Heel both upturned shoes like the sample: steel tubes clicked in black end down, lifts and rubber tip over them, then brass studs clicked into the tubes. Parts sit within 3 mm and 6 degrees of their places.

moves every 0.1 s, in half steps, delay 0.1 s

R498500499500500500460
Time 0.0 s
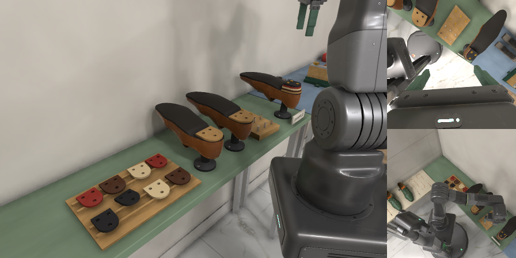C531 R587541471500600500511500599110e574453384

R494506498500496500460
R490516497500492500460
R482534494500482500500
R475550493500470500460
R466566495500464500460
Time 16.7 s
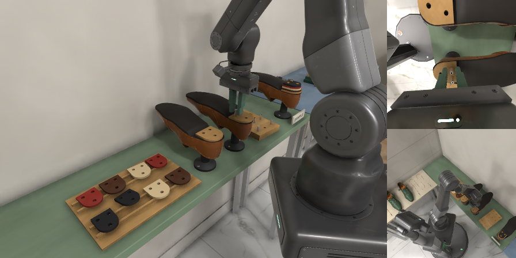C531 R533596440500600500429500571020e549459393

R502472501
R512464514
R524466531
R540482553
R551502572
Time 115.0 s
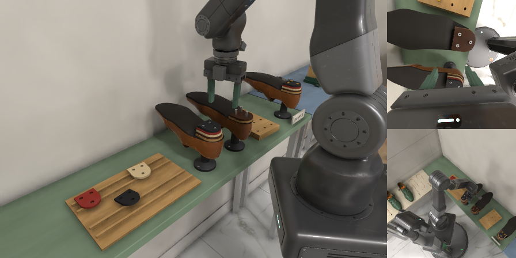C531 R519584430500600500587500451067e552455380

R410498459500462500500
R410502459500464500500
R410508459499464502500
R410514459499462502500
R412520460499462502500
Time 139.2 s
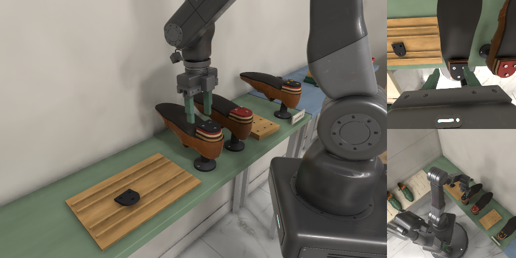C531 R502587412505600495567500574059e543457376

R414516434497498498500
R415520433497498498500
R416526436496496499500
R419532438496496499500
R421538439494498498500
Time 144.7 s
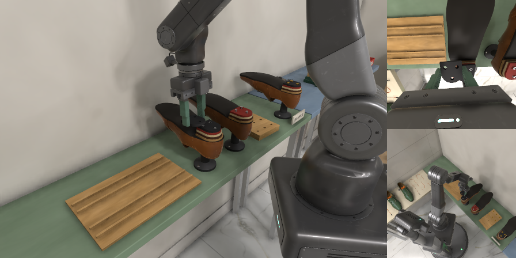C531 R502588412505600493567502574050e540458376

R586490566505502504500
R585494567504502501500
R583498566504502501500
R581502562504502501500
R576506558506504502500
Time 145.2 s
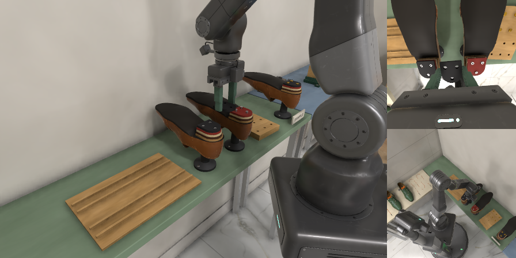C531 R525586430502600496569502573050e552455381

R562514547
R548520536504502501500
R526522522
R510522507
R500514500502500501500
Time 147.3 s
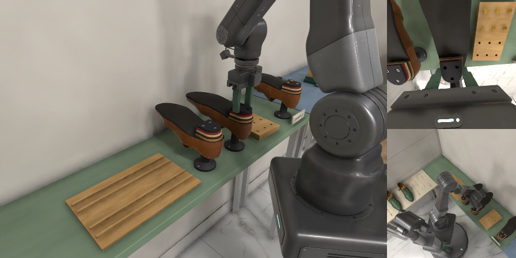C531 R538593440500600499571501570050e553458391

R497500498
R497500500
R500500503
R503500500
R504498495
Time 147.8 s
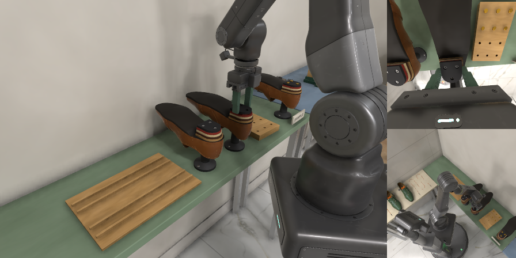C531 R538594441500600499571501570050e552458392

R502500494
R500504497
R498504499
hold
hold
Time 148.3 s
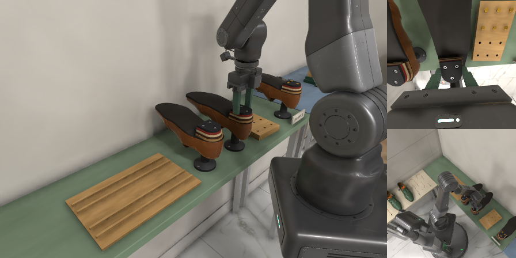C531 R538595440500600499571500570050e552458392

hold
R500500497500500500510
R500500497500500500505
hold
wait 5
R501494498
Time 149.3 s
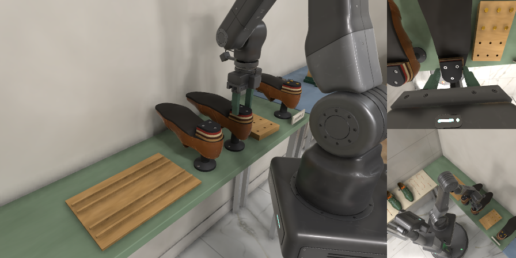C531 R538595440500600499571500570055e552458392

R501482498
R503472510500490500500
R508472529500470500500
R514484551502454501500
R519498567502446501500
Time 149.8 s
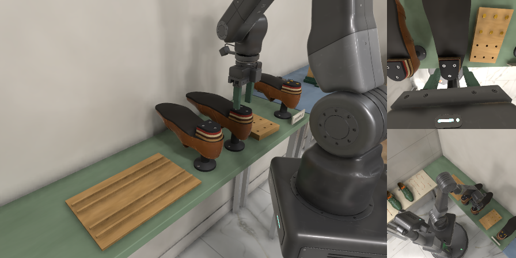C531 R539590443500600499563500577055e554457391

R522512577500442500500
R524524581501440498500
R524532581501440498500
R522538577502440501500
R520544573502440501500
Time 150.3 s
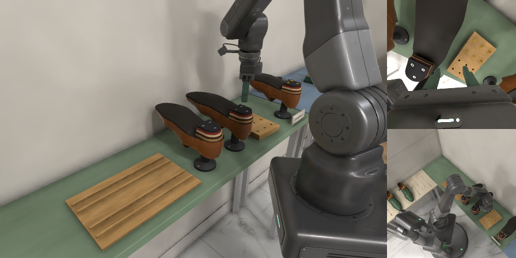C531 R544594464500600499514501599055e553464407

R519552570503440500500
R517558561503440500500
R513560545502440501500
R508556529500440500500
R505550516501440498500
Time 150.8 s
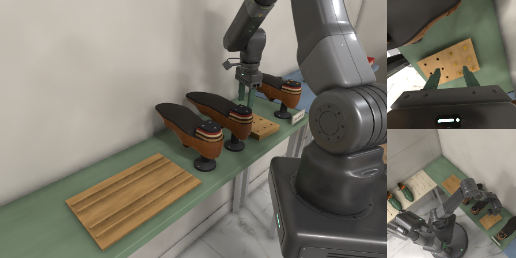C531 R549609482499600499459500591055e552477426

R501542508503452500500
R502532501502472501500
R501520498502488501500
hold
R500500497
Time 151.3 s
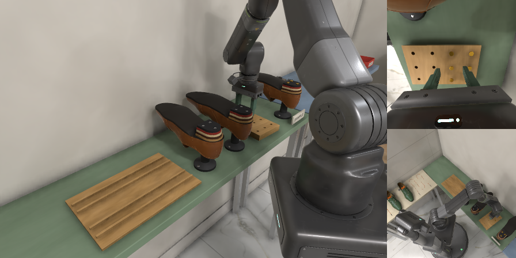C531 R550620485500600500429500571055e550484433

R500498497500500500500
hold
R501500498500500500467
hold
hold
hold
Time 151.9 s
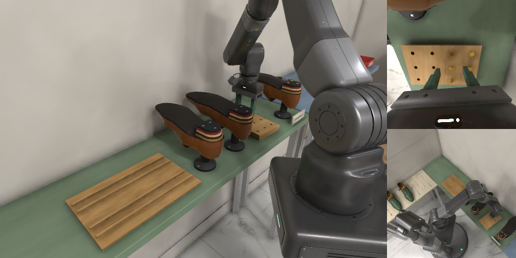C531 R550620485500600500429500570055e550484433

hold
hold
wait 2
R498502499
R500512500
R501518498
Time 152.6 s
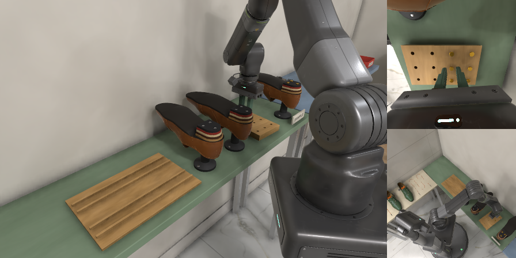C531 R550620485500600500429500570022e550484433

R501516498
R501508498
hold
R500500497
hold
hold
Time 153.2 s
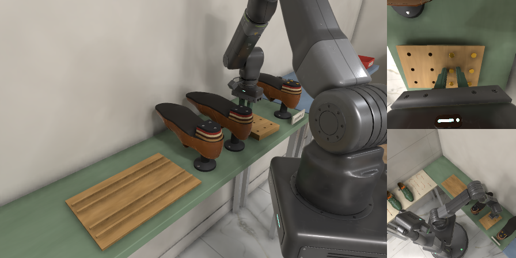C531 R550624485499600500429500570022e549486435

R501498498500500500478
hold
hold
hold
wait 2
R498492499
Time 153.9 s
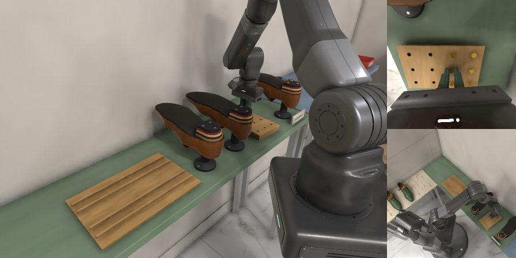C531 R550624485500600500429500570010e549486435

R498480499
R498466493
R496452482
R491440466
R486430449
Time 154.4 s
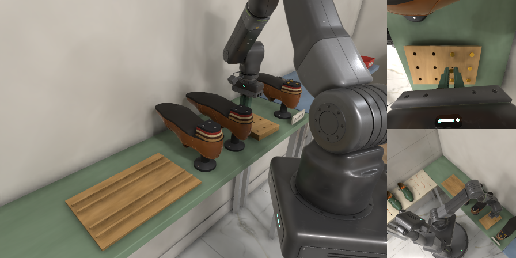C531 R549617483500600500429500570010e550481431

R483428437
R479428429
R478430423
R478432420
R477438422
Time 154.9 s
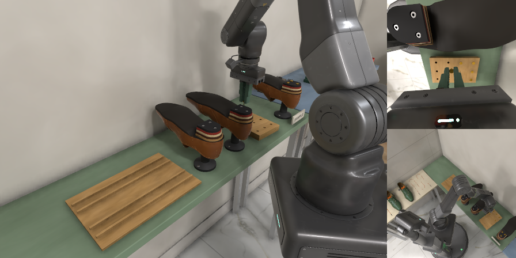C531 R544598466500600501429499570010e552466410

R477448425
R481462433
R484478442
R489498459
R494514478
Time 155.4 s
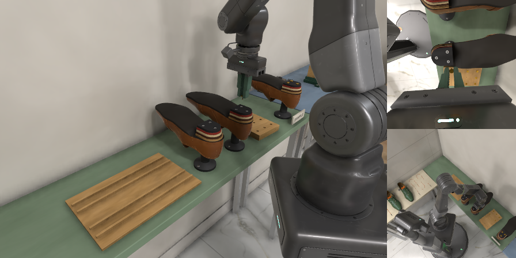C531 R539586447500600500429499570010e556457390

R498516493
R500508500
hold
hold
hold
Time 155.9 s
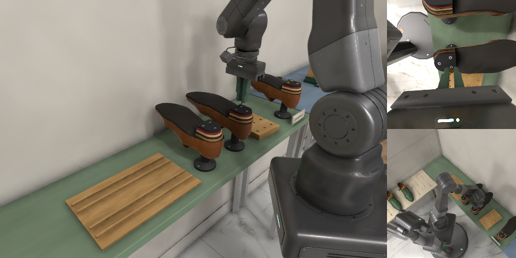C531 R538588445499600500429500571010e555457390

R500504497
R501510496
R501512496
R501510498
R500514500
R498516499
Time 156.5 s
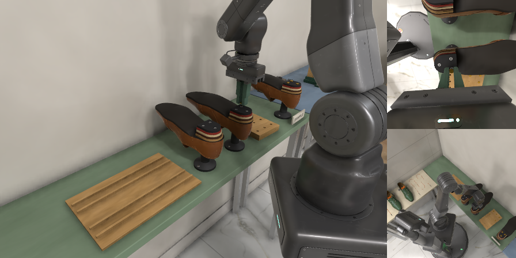C531 R538591445499600500429500570010e554458392

R498510499
hold
hold
R501502498500500500510
R501502498500500500506
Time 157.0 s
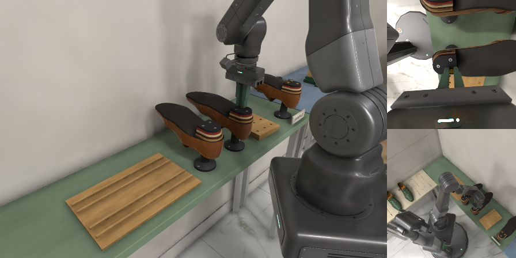C531 R538593445499600500429500570010e553458393

hold
hold
R500496497
R500488497
R495486504
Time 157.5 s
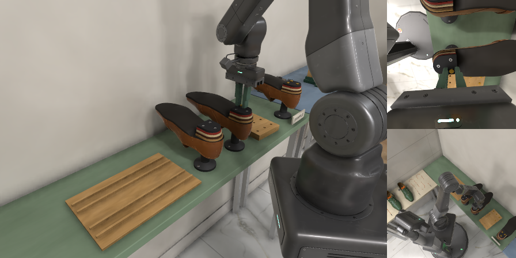C531 R538593445500600500429500570016e553458393

R487492513
R485504513
R492518507
R498522499
R501526498
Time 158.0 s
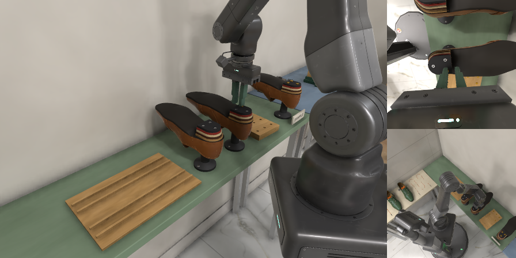C531 R536592447500600500429500570017e552459395

R501528498
hold
R501520498
R501502498
R501494498
hold
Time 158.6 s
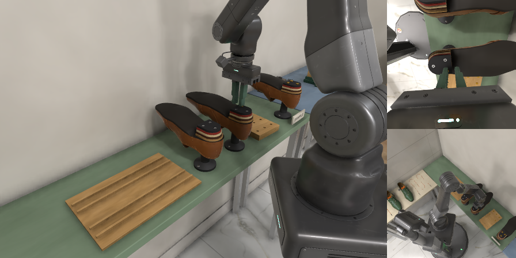C531 R536592447500600499429500570016e551459395

hold
hold
R500486500500500500506
R500476507
R499480527
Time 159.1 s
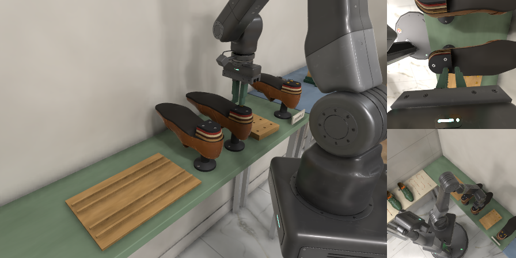C531 R536591447500600500429500570016e552459393

R498490549
R497506570
R497522583
R496536588
R497544586
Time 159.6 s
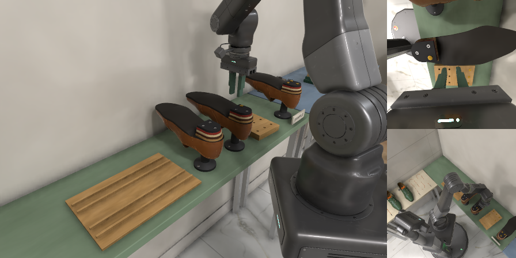C531 R535590462500600499429500571022e551463403

R496554580
R497564573
R498568559
R499568544
R501562526
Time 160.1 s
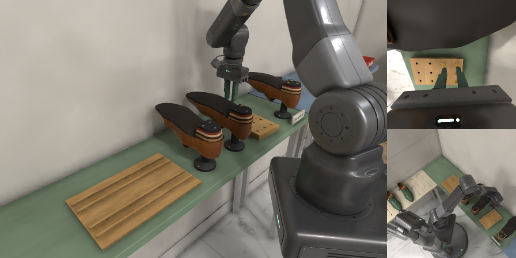C531 R534606484500600499429501570022e545477424

R500554513
R499538504
R500526500
hold
R502502497
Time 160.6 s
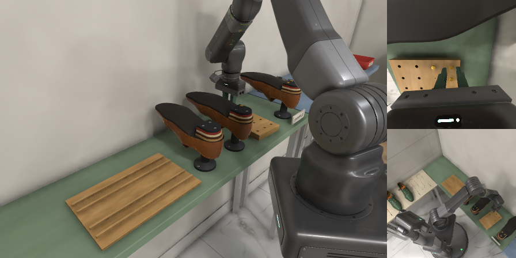C531 R534619488500600499429500570022e542487433

hold
hold
R500510500
R500518500
R500518497
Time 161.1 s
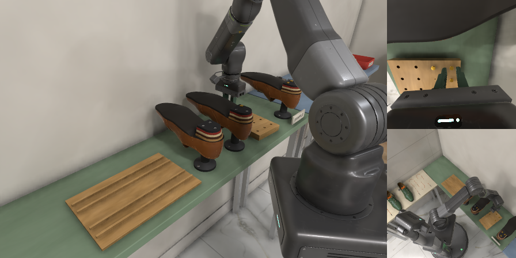C531 R534620488500600500429500570022e541487433

R500512497
hold
hold
hold
R501500498
hold
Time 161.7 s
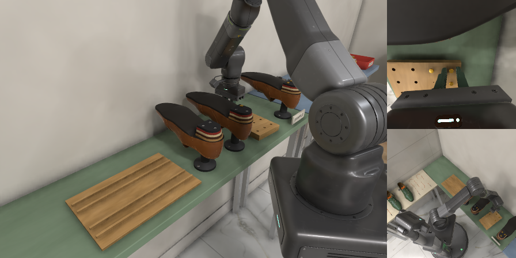C531 R534624488500600500429500570022e541489435

hold
R502498497
hold
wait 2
R500500500500500500478
hold
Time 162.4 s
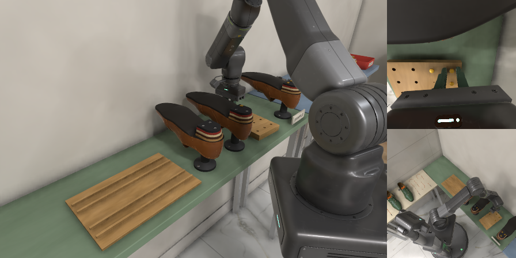C531 R534624488500600500429500570022e541489435

hold
hold
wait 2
R501492498
R501480498
R501464496
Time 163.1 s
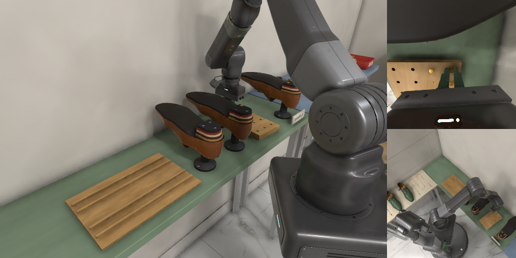C531 R534623488500600500429500570010e541489435

R502448491
R501432483
R500422467
R499418452
R500422434
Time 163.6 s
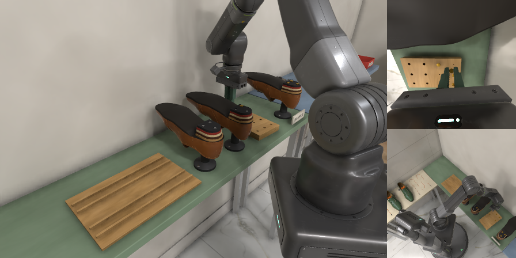C531 R534608484500600500429500570010e544479425

R500428424
R499436416
R498446410
R499454406
R499464406
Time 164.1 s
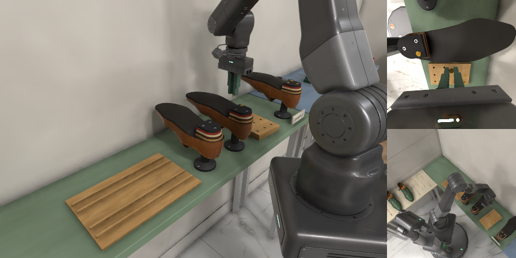C531 R534590464500600500429500571010e550463403

R498474410
R498488423
R499504436
R500516457
R500522480
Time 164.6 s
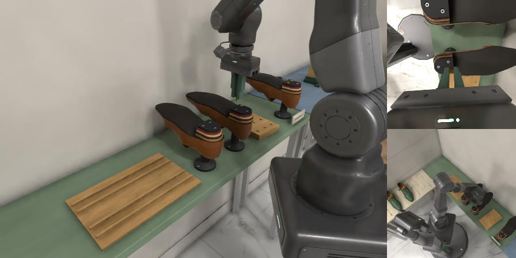C531 R534585442500600500429500571010e555456386

R499518494500500500500
hold
hold
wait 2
R500500500
hold
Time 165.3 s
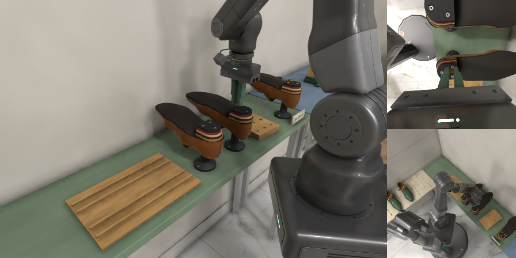C531 R534588439500600500429500570010e554456387

hold
hold
R500502500
R500508500
R500510500
R501512498
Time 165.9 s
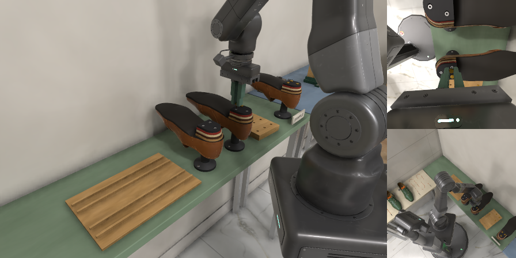C531 R534589440500600500429500570010e553457388

R501514498
R498516499
R498510499
R501504498
hold
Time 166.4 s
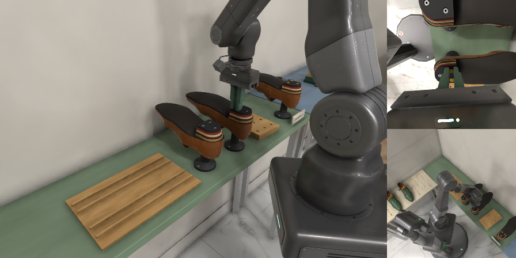C531 R533593440500600500429500570010e551458391

hold
R500500497500500500510
R500500497500500500506
hold
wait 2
R501492498
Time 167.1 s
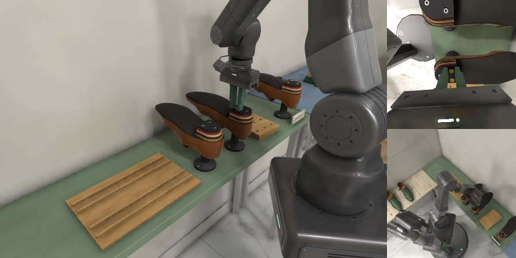C531 R533593440500600500429500570017e551458391

R500484500
R490488507
R482498514
R487512510
R496522502
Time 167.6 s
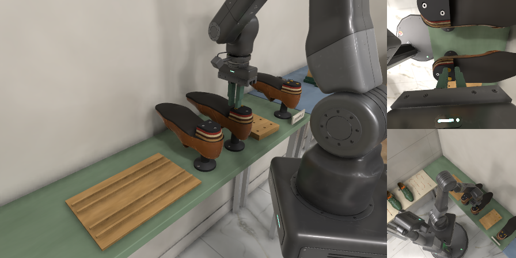C531 R532591442500600500429500570016e551458391

R500524497
R500528497
hold
R500526497
R500512497
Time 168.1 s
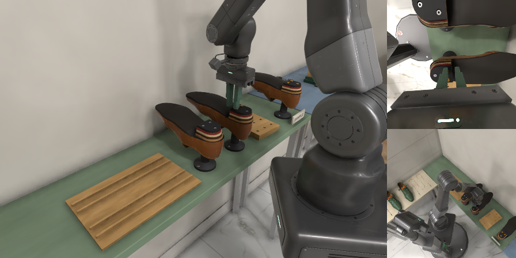C531 R531592442500600500429500570017e549459392

R500496497
R500494497
R501494498
hold
hold
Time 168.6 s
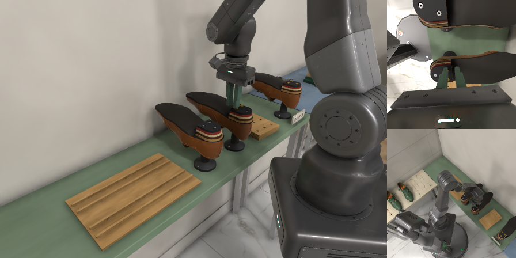C531 R531592442500600500429500570016e550458391

R500488500502500501506
R502478507
R508480526500500500500
R511488548
R515500569
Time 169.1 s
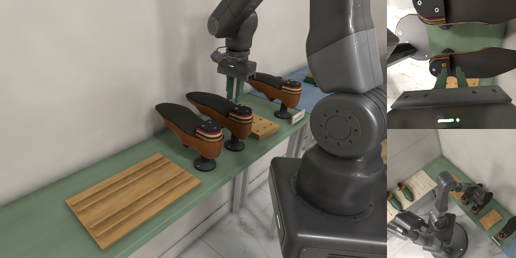C531 R532588447499600500429500570022e552458390

R518510582
R519522590
R521530591
R519536590
R519540587
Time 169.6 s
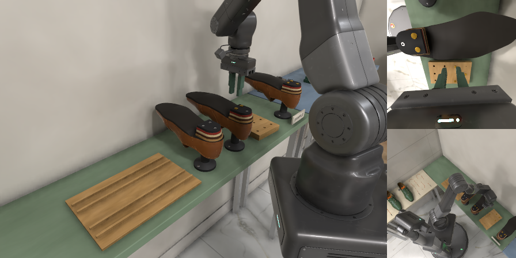C531 R537593470500600499429500570022e550465407

R518550582
R517556576
R514562564
R511562548
R508558529
